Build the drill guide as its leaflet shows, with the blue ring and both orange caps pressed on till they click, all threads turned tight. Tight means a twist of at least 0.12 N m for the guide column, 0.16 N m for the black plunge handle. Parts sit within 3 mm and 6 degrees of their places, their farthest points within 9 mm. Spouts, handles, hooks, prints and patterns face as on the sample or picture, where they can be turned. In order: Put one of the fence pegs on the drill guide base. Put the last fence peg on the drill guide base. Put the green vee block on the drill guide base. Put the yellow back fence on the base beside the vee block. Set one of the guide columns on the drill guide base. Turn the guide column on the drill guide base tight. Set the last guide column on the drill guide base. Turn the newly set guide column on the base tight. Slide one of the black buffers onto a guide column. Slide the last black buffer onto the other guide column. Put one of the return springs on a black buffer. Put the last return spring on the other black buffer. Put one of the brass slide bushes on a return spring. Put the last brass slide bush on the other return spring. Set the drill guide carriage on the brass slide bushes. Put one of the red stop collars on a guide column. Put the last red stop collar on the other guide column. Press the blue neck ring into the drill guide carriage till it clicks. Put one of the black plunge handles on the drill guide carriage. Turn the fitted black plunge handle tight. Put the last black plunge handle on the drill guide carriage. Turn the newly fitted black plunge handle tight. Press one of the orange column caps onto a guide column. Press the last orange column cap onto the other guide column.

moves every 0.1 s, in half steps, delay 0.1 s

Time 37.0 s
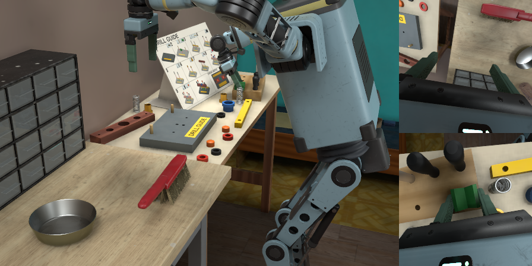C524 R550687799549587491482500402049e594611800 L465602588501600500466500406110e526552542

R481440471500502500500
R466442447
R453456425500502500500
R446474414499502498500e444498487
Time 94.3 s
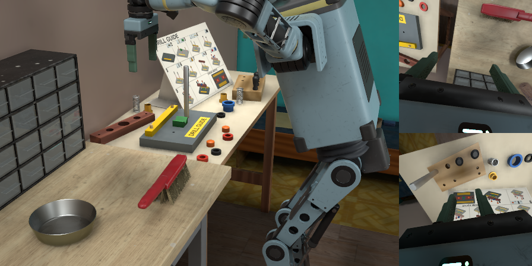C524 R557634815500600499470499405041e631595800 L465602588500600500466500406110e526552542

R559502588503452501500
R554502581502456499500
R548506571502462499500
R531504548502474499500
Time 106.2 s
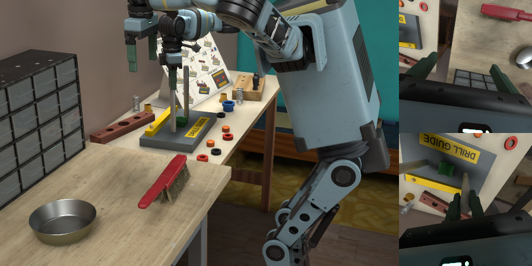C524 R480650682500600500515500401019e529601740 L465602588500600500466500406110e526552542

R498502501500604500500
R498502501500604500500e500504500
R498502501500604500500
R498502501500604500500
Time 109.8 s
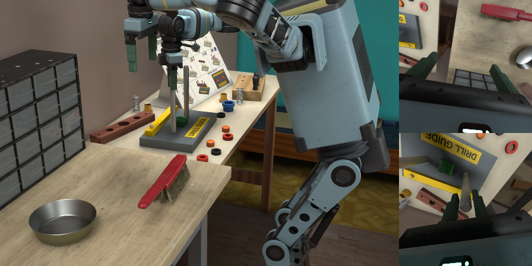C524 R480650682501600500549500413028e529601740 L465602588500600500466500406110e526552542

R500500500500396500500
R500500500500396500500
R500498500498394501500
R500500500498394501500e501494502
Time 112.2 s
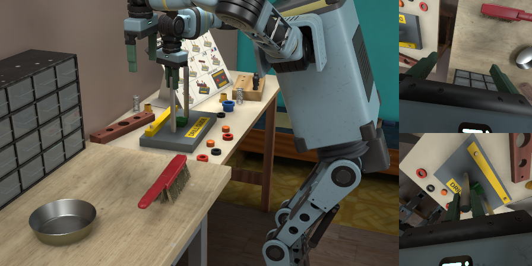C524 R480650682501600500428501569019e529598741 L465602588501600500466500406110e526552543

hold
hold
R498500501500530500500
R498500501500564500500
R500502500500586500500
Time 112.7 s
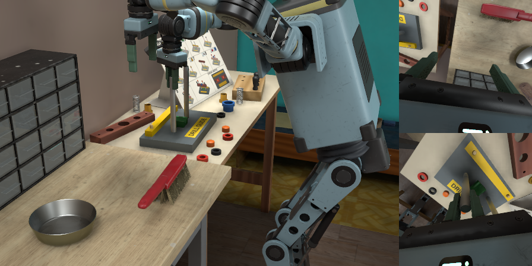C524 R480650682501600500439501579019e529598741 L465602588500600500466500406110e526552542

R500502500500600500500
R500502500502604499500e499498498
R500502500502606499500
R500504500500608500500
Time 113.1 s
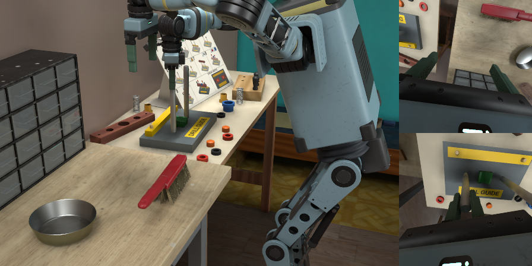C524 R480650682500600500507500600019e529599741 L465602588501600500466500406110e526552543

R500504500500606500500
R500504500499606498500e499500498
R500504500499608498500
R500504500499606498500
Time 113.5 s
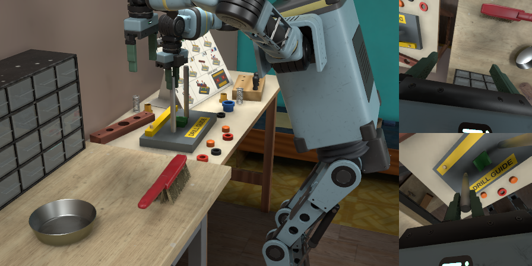C524 R480650682500600500576500565019e529599741 L465601588500600500466500406110e526552542

R500506500499606498500
R500506500499606498500e499504498
R500506500499608498500
R500506500499608498500
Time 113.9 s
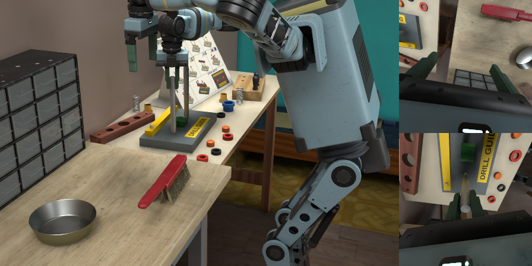C524 R480650682500600500600500492019e529600740 L465601588500600500466500406110e526552542

R499506498499606498500
R499506498499606498500e499506498
R498506501499608498500
R498506501500606500500
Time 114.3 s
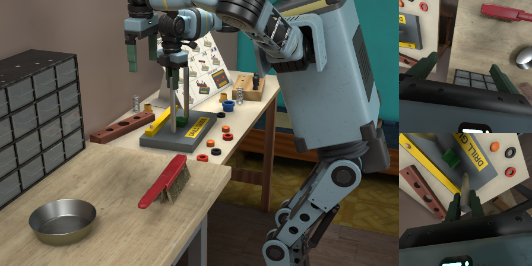C524 R480650682500600500564500423019e529601740 L465602588501600500466500406110e526552543

R498506501500606500500e500506500
R498506501500606500500
R498506501500606500500
R498506501500606500500e500506500
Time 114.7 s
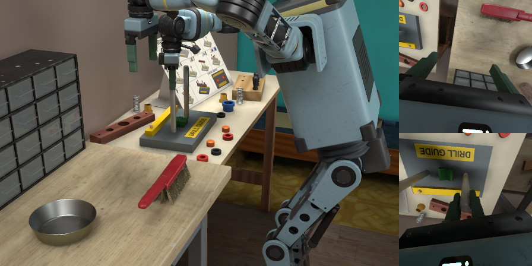C524 R480650682500600500481500402019e529602740 L465602588500600500466500406110e526552543

R498506501500606500500
R498506501500606500500
R498506501500608500500
R498506501500608500500e502506499
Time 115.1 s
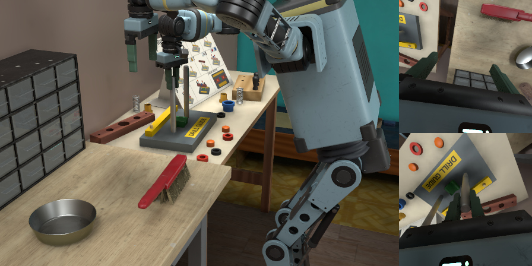C524 R480650682500600500417500445019e529604740 L465602588500600500466500406110e526552543

R498506501500608500500
R498506501500606500500
R498506501500602500500
R498506501500580500500e500506500
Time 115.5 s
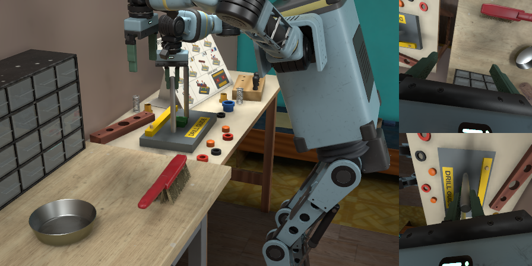C524 R480650682500600500401500510019e529604739 L465602588500600500466500406110e526552542

R500506500500554500510
R500506500500528500509
hold
hold
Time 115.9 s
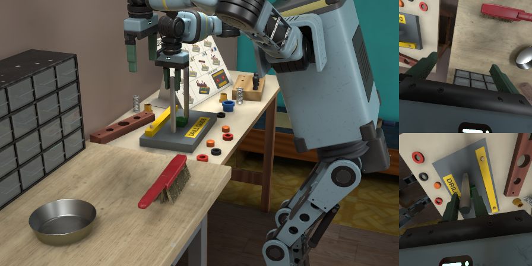C524 R480651682501600500410500544028e529606739 L465602588501600500466500406110e526552543

R500500500500500500500
hold
hold
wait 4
R500502500500470500500
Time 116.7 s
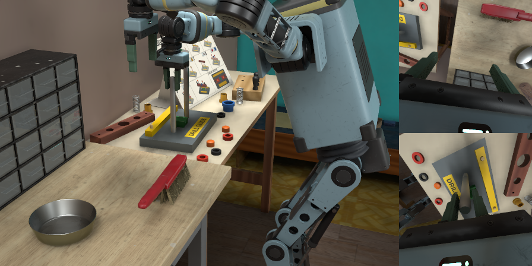C524 R480651682500600500410500544028e529606739 L465602588500600500466500406110e526552542

R500500500500436500500
R500500500500412500500
R500500500500400500500e499488503
R500500500500396500500
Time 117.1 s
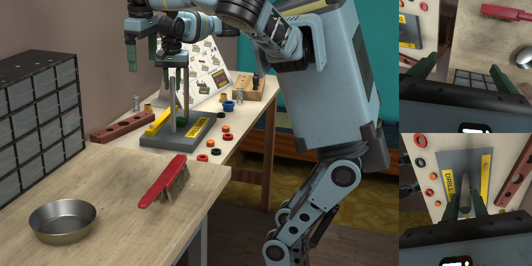C524 R480651682500600500400500496028e529604740 L465602588500600500466500406110e526552543

R500498500500394500500
R500500500499394498500
R500500500499394498500e501490502
R500500500498394501500
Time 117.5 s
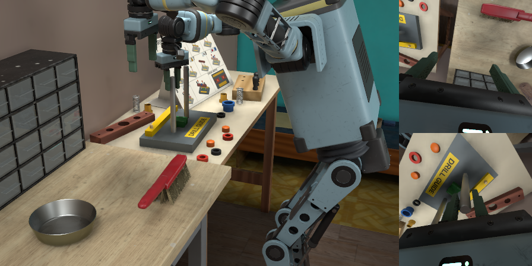C524 R480651682501600500426501433028e529604740 L465602588500600500466500406110e526552542

R498498501498394501500
R500500500500392500500
R500498500500392500500e500490500
R500498500500394500500
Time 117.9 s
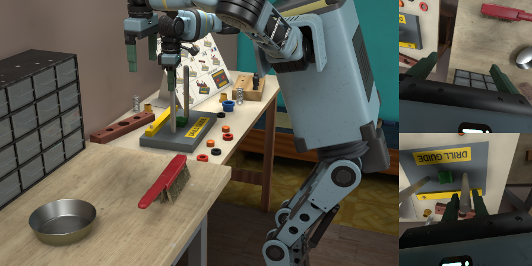C524 R480650682501600500495500400028e529602740 L465602588500600500466500406110e526552542

R500498500500394500500
R500502500500394500500
R500500500500394500500e502492504
R500500500500394500500
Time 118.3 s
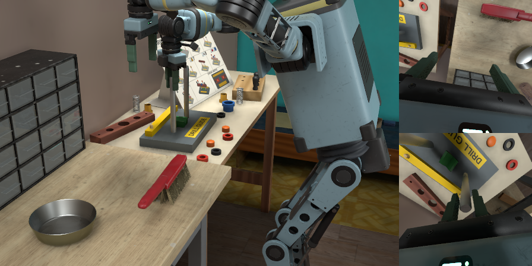C524 R480650682501600500568500426028e529601740 L465602588501600500466500406110e526552542

R500500500500392500500
R500500500498394501500
R500500500498394501500e498494501
R500500500500394500500
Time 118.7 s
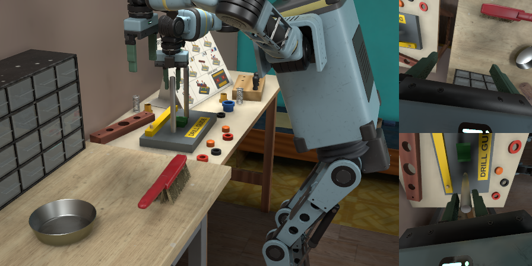C524 R480650682501600500600499497028e529600740 L465602588501600500466500406110e526552542

R500498500500394500500
R500500500500394500500
R501502502500394500500e501494502
R500500500500392500500
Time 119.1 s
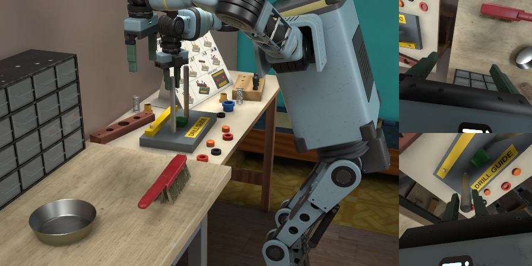C524 R480650682501600500566499575028e529599740 L465602588500600500466500406110e526552542

R500498500498394501500
R500500500498394501500
R500502500500394500500e501494502
R500500500500394500500
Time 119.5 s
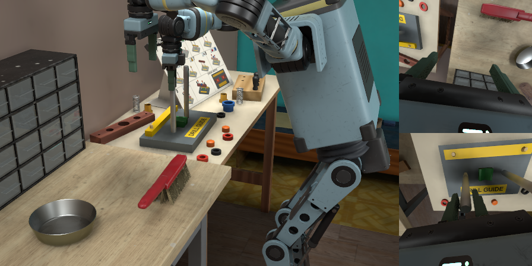C524 R480650682501600500493500600028e529599740 L465602588501600500466500406110e526552543

R500498500500398500500
R500500500500420500500
R500500500498446501500
R498500501498472501500
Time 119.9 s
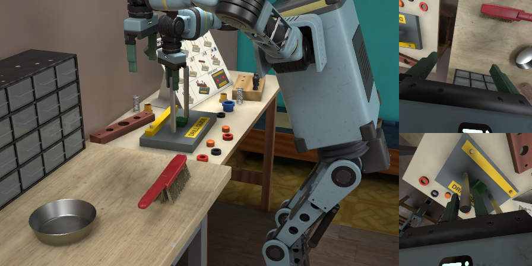C524 R480650682501600500437500577028e529599740 L465602588500600500466500406110e526552542

R498500501500492500500
hold
R500500500500502500472
R500500500
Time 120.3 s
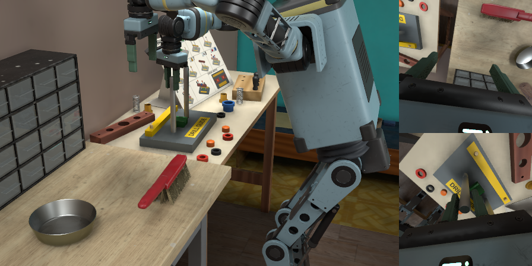C524 R480650682501600500428501569028e529599740 L465602588500600500466500406110e526552542

R500500500500500500500
hold
hold
hold
R498500501500530500500e500494500
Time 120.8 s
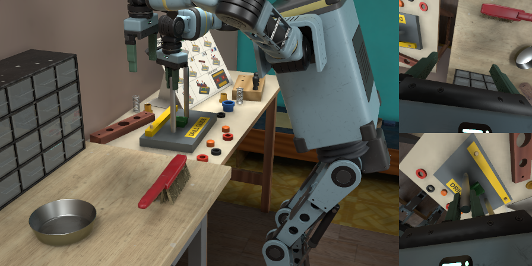C524 R480650682501600500428501569019e529599740 L465602588500600500466500406110e526552542

R498500501500564500500
R500502500500588500500
R500502500500600500500
R500502500502606499500e503500501
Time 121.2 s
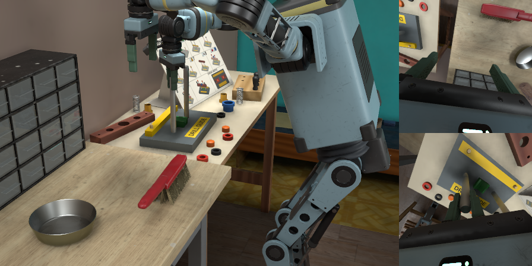C524 R480650682501600500469500595019e529599741 L465602588500600500466500406110e526552543

R500502500502606499500
R500502500502606499500
R500504500500606500500e500502500
R500504500500606500500
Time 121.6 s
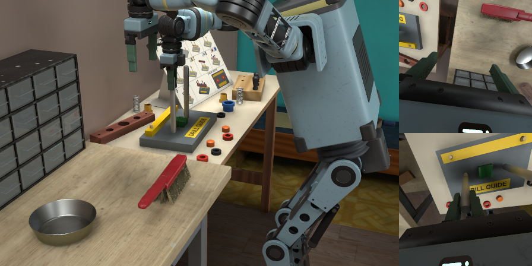C524 R480650682500600500537500593019e529599740 L465602588500600500466500406110e526552543

R500504500499608498500
R500504500499606498500
R500506500499606498500e497502497
R499506498499606498500
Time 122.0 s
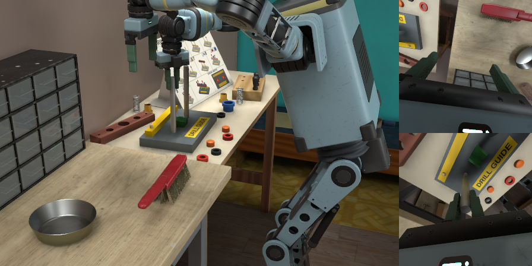C524 R480650682500600500595500530019e529600741 L465602588500600500466500406110e526552543

R499506498499608498500
R499506498499606498500
R499506498499606498500e499504498
R497506499499606498500
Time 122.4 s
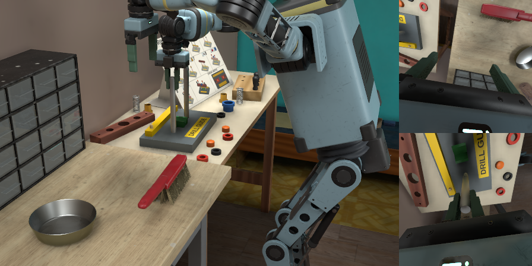C524 R480650682500600500593500462019e529601740 L465601588500600500466500406110e526552543

R497506499499608498500
R497506499499608498500
R497506499499606498500e503506501
R497506499499606498500
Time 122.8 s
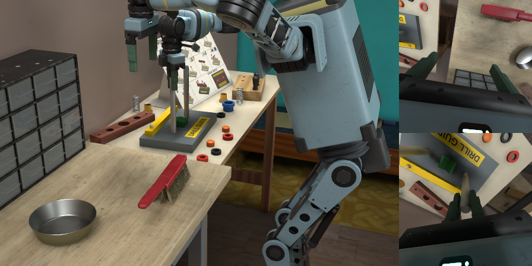C524 R480650682500600500529500404019e529602740 L465601588500600500466500406110e526552542

R498506501499608498500
R498506501499608498500
R498506501500608500500e500506500
R498506501500606500500
